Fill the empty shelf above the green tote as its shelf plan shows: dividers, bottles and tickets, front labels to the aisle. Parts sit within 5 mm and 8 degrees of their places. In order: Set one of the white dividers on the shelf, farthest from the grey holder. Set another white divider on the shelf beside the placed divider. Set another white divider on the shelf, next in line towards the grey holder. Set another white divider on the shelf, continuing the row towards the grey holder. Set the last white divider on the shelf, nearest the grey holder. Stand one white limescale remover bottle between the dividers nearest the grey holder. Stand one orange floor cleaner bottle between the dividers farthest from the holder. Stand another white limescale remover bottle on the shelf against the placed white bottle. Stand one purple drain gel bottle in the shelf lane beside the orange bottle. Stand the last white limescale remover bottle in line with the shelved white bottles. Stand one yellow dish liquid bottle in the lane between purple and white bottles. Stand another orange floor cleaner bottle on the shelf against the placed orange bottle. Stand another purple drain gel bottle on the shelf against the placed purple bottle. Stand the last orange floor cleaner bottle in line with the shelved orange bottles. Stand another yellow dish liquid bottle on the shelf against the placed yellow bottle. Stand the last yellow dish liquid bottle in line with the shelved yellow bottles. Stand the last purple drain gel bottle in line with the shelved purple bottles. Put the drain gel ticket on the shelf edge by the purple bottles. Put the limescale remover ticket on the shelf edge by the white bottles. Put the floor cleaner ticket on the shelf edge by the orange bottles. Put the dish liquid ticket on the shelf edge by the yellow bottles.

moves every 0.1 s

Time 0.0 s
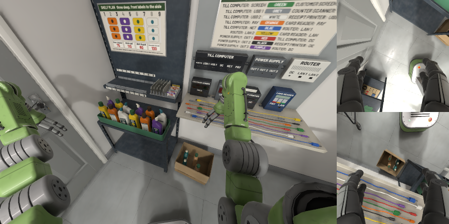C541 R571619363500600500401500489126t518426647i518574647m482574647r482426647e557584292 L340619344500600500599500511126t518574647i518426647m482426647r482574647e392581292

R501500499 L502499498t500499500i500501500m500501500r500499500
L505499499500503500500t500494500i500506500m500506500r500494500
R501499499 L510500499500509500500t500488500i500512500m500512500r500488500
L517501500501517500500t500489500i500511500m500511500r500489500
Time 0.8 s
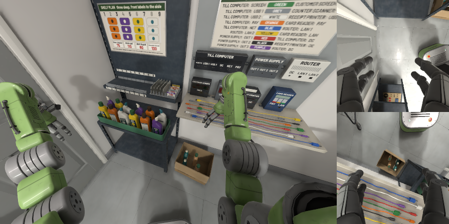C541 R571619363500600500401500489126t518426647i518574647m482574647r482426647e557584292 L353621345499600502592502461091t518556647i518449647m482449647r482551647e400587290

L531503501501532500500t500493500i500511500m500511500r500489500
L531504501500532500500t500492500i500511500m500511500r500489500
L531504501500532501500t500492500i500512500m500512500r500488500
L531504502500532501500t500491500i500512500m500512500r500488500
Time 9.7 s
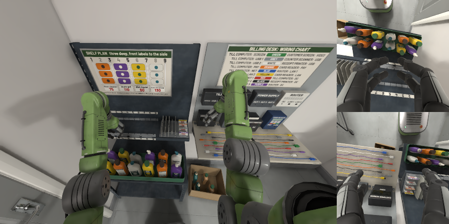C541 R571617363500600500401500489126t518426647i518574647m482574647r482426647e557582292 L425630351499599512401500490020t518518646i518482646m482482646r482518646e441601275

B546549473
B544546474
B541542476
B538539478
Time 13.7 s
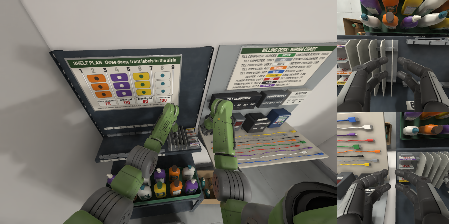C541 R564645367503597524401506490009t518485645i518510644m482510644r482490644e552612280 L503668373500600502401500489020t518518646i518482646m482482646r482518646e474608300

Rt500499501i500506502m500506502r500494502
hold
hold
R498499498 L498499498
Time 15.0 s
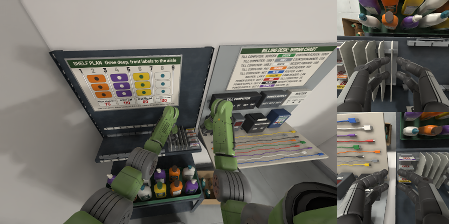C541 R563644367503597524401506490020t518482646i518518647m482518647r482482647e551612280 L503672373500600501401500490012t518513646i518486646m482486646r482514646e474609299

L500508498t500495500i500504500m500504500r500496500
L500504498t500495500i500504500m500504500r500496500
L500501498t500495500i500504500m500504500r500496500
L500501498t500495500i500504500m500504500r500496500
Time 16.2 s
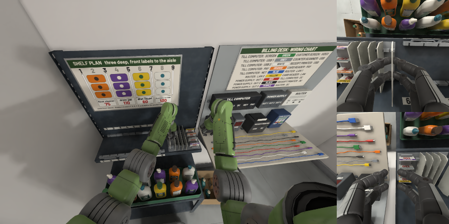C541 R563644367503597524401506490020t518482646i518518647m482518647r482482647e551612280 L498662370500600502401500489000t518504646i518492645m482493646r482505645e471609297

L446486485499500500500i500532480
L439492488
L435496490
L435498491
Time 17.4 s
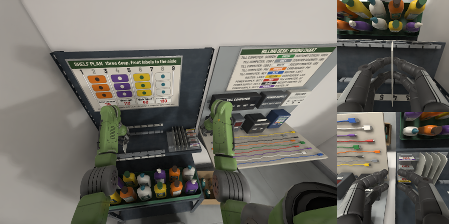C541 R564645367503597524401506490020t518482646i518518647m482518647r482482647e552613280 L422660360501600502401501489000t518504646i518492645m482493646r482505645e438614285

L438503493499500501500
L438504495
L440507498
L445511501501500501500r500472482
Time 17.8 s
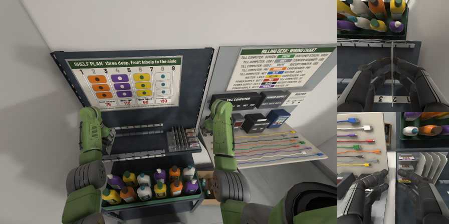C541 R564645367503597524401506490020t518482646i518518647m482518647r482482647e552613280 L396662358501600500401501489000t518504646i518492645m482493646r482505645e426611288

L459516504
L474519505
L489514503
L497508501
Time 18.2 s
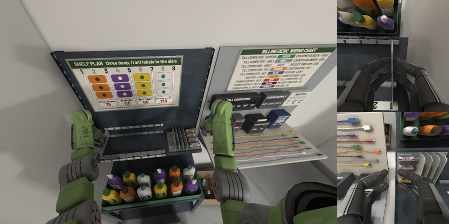C541 R564645367503597524401506490020t518482646i518518647m482518647r482482647e553613280 L383669360501600500401501489000t518504646i518492645m482493646r482505645e420611291

hold
L502500499
hold
L501500499501500500500
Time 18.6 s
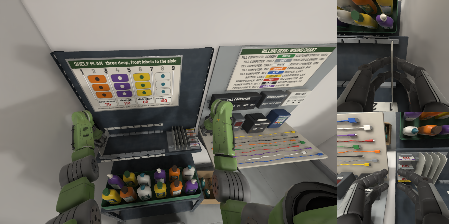C541 R564645367503597524401506490020t518482646i518518647m482518647r482482647e552613280 L383670360500600501401500489000t518504646i518492645m482493646r482505645e419611291

hold
hold
hold
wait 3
L501499499
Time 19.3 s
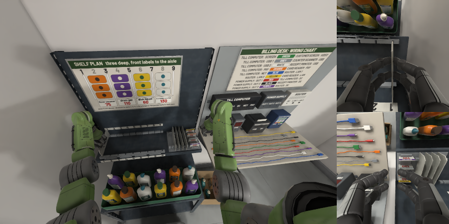C541 R564645367503597524401506490020t518482646i518518647m482518647r482482647e552613280 L383670360500600502401500489000t518504646i518492645m482493646r482505645e419612291

L503499499i500533479r500473483
hold
hold
hold
L500500499501502499500
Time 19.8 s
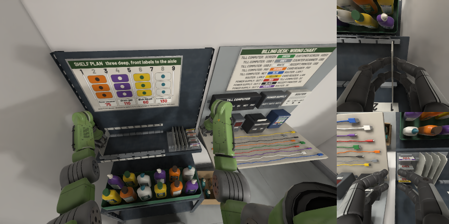C541 R564645367503597524401506490020t518482646i518518647m482518647r482482647e552613280 L384670360500600502401500489000t518504646i518492645m482493646r482506645e420612291

L500502499501503499500
L501506499
L501510499
L501513499
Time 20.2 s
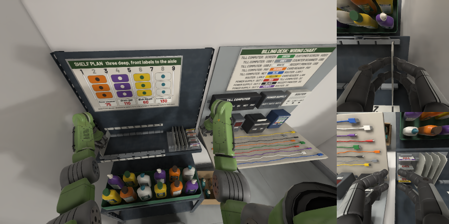C541 R564645367503597524401506490020t518482646i518518647m482518647r482482647e552613281 L384673360501600502400501492000t519504646i518492645m482493646r482506645e420613291

L501512499500500500500
L501507499
Lt500478486m500530482r500473484
hold
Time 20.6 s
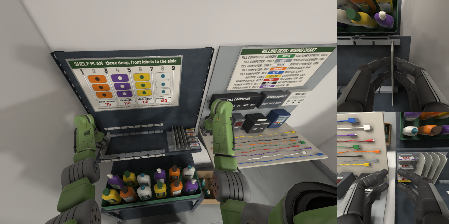C541 R564645367503597524401506490020t518482646i518518647m482518647r482482647e552613280 L383677360501600502400501492000t519504646i518492645m482493646r482506645e419614291

hold
Lt500483490i500526485m500523487r500479488
L501499498t500494497i500510496m500508496r500492497
Lt500501500i500499500m500499500r500501500
Lt500501500m500499500r500501500
Lt500501500i500499500m500499500r500501500
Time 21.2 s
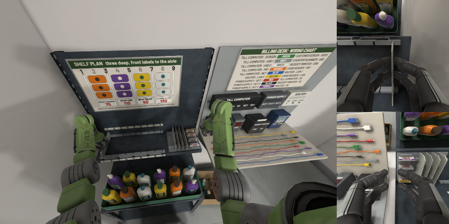C541 R564645367503597524401506490020t518482646i518518647m482518647r482482647e552613280 L384676360501600502400501492001t519507646i518490646m482491646r482508646e419614290

Lt500502500i500498500m500498500r500502500
Lt500507500i500494500m500495500r500506500
Lt500511500i500491500m500491500r500510500
Li500493500m500493500r500508500
Lt500504500i500497500
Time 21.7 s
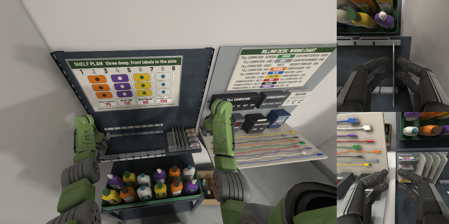C541 R564645367503597524401506490020t518482646i518518647m482518647r482482647e552613280 L384677360501600502400501492019t519517646i518482646m482483646r482516646e419614290

hold
hold
L501489499
L502478499
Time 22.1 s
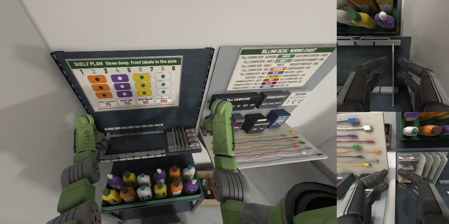C541 R564645367503597524401506490020t518482646i518518647m482518647r482482647e552613280 L384675360501600502400501492020t519518646i518482646m482482646r482518646e419614290

L506469500
L513468500499500500500
L529472501
L546478503
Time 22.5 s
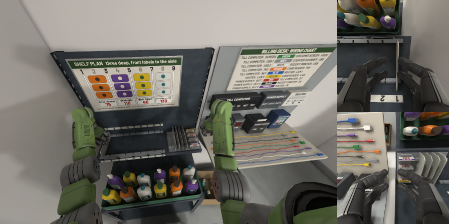C541 R564645367503597524401506490020t518482646i518518647m482518647r482482647e552613280 L389663361501600502400501492020t519518646i518482646m482482646r482518646e423610290

L559486505
L564491506
L566496505
L566497505500499500500
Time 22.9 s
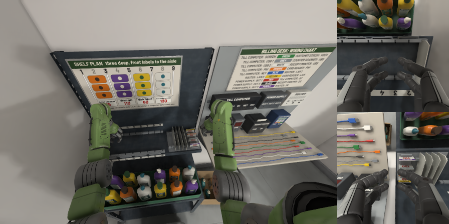C541 R564645367503597524401506490020t518482646i518518647m482518647r482482647e552613280 L415659363500600502400500492020t519518646i518482646m482482646r482518646e434612289

L565498506
L565498506
L565499505
L564499505
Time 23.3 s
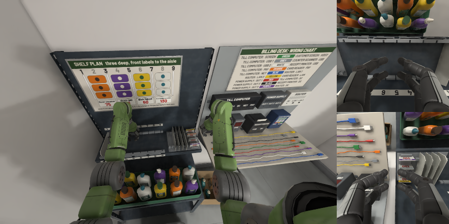C541 R564645367503597524401506490020t518482646i518518647m482518647r482482647e552613280 L442658366500600502400500491020t519518646i518482646m482482646r482518646e446614290

L565500505500499499500
L565500505
L564500505
L564500505
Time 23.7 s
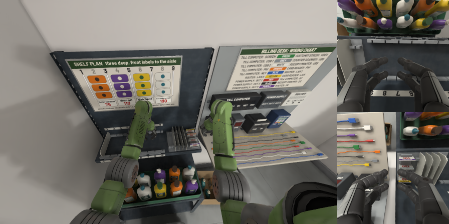C541 R564645367503597524401506490020t518482646i518518647m482518647r482482647e552613280 L470659369500600501401500490020t519518646i518482646m482482646r482518646e458614293

L564501505
L564503505
L562507505
L557511505501499500500
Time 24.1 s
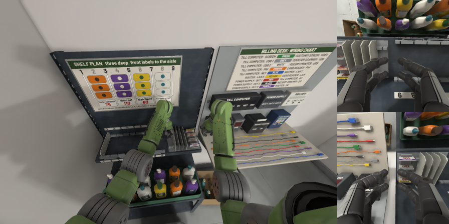C541 R564645367503597524401506490020t518482646i518518647m482518647r482482647e552613280 L497661372500600501401500490020t519518646i518482646m482482646r482518646e471610299

L543517503
L527520502
L512517500
L503510500
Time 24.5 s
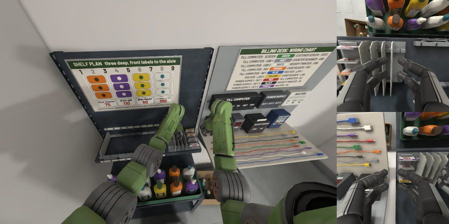C541 R563645367503597524401506490020t518482646i518518647m482518647r482482647e551613280 L510668373499600501401499489020t519518646i518482646m482482646r482518646e478607301

hold
L497501499
hold
hold
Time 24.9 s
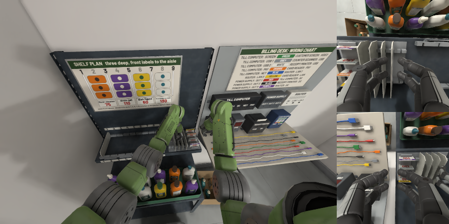C541 R563645367503597524401506490020t518482646i518518647m482518647r482482647e552613280 L510670373500600502401500489020t519518646i518482646m482482646r482518646e479608301

hold
hold
hold
hold
L498499498
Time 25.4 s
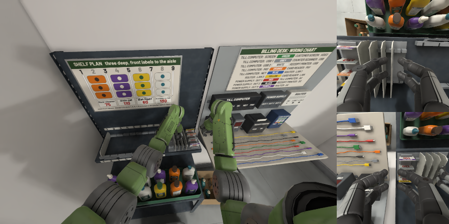C541 R563645367503597524401506490020t518482646i518518647m482518647r482482647e551613280 L510670373500600502401500489020t519518646i518482646m482482646r482518646e479608301

L497499498
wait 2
L499499498
hold
L499501498t500496500i500503500m500504500r500496500
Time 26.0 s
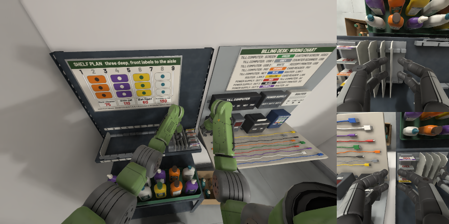C541 R563645367503597524401506490020t518482646i518518647m482518647r482482647e551613280 L510669373500600502401500489020t519518646i518482646m482482646r482518646e478608301

L500507498
L500512499t500496500i500503500m500504500
L500512499t500496500i500504500m500504500r500496500
L500510499t500496500m500504500r500496500
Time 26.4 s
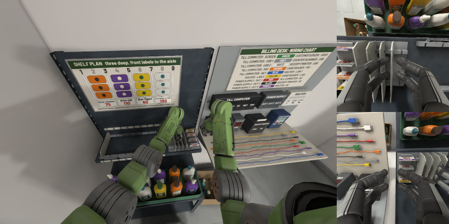C541 R563645367503597524401506490020t518482646i518518647m482518647r482482647e551613280 L510674373500600502401500489011t519513646i518485646m482486646r482514646e479608301

L499506498t500496500i500504500m500504500r500496500
Lt500496500i500503501m500504500r500496500
L498502498t500496500i500502501m500504500r500496500
Lt500496500i500503500m500504500r500496500
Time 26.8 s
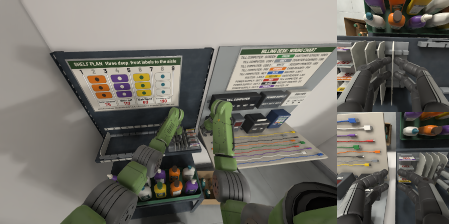C541 R563645367503597524401506490020t518482646i518518647m482518647r482482647e552613280 L511675373500600502401500489001t519508646i518490646m482491647r482509646e479609302

Lt500501500i500504500m500499500r500496500
L498497498t500497498i500504498m500505497r500496498
L498488498t500488494i500516492m500518491r500484491
L497477497500500500500t500479489i500527484m500529483r500473483
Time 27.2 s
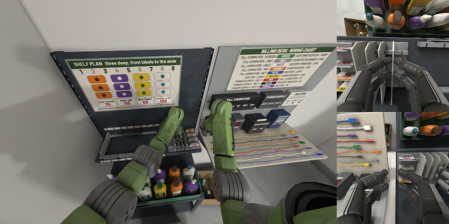C541 R563645367503597524401506490020t518482646i518518647m482518647r482482647e551613280 L510673373500600502401500489000t519507646i518492646m482492646r482507646e478609301

L493471494t500478487i500530481m500532480r500470480
L481472490m500531481r500470481
L463478485m500530481
L448485484499500500500t500480488
